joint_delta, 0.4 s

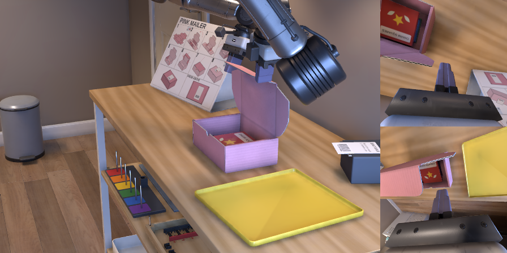R joints 25 38 -67 134 39 -89 81, 279 -86 265, 6 25 -97, -4 -97 -26, 0. L joints 35 49 -66 103 73 -90 57, 353 262 194, -40 -8 -91, -16 99 -1, 0. Torso joints 674. Base. Camera -397 -1339 645, 34 88 -34, 93 -36 -1

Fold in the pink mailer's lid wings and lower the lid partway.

R539542545356710476410500 L500500500500500499500500 B500500500
